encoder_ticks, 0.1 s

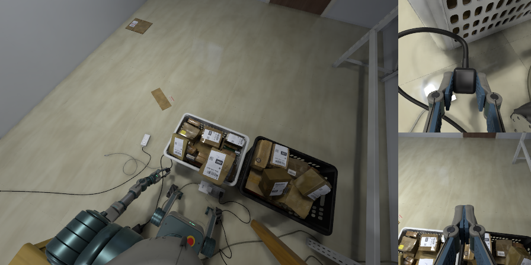R joints 139 50 -41 105 -108 101 37, 589 -278 1090, 88 15 -46, 16 -99 -1, 0. L joints 3 21 -7 73 -62 18 -113, 344 299 140, 67 -31 -68, -42 -91 0, 29. Torso joints 19. Base. Head 26 69. Camera 375 24 1241, 32 16 -93, 44 -90 0
3631,2616,1586,3244,821,3202,2466,0,2086,2290,1972,2875,1344,2256,757,29,19,0,0,2048,2342,2830

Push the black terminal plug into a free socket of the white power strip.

3631,2616,1586,3244,821,3201,2466,0,2087,2287,1976,2873,1344,2259,751,0,19,0,0,2048,2342,2830
